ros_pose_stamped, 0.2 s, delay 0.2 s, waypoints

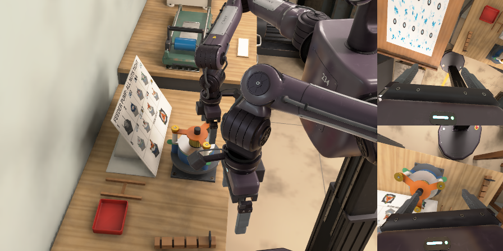R 350 -250 253, 0 0 -100, -5 100 0, 110. L 414 297 542, 0 0 -100, 0 -100 0, 110. Base. Camera 611 836 1245, -13 -74 -66, -99 14 4
right_pose: {position: {x: 0.3502, y: -0.2501, z: 0.2528}, orientation: {x: 0.023, y: -1.000, z: -0.002, w: 0.000}}
right_gripper: {position: 0.1100}
left_pose: {position: {x: 0.4141, y: 0.2972, z: 0.5417}, orientation: {x: -1.000, y: 0.000, z: 0.000, w: 0.001}}
left_gripper: {position: 0.1100}
base: {forward: 0.0000, left: 0.0000, turn_left: 0.000}

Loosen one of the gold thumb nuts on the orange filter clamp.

right_pose: {position: {x: 0.3503, y: -0.2472, z: 0.1982}, orientation: {x: 0.024, y: -1.000, z: -0.002, w: 0.001}}
right_gripper: {position: 0.0730}
left_pose: {position: {x: 0.4146, y: 0.2975, z: 0.5414}, orientation: {x: -1.000, y: 0.000, z: 0.000, w: 0.000}}
base: {forward: -0.0001, left: -0.0002, turn_left: 0.000}
